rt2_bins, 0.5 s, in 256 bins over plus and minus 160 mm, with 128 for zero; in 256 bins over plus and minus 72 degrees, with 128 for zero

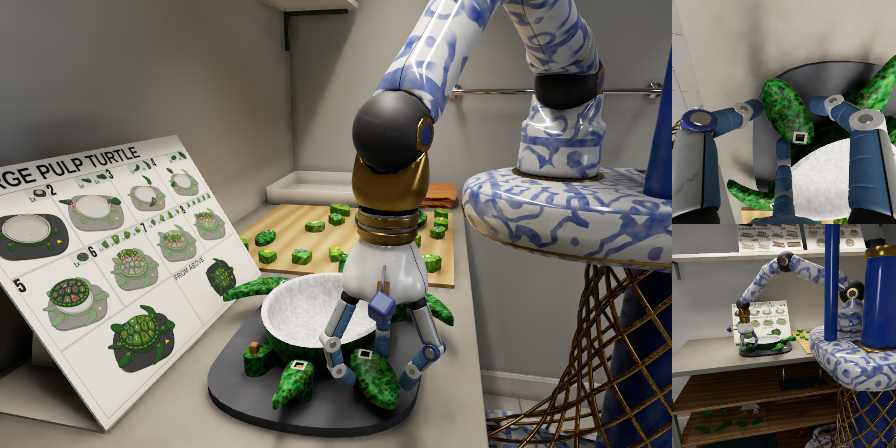R 326 499 855, 2 1 -100, 91 -42 2, 53, tips 0 -33 146, 33 18 147, -29 16 146. Base. Camera 273 927 1149, 22 -93 -29, -97 -23 -1

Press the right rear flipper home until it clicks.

0 128 128 133 128 128 128 147 128 126 129 127 128 129 127 128 129 128 128 128
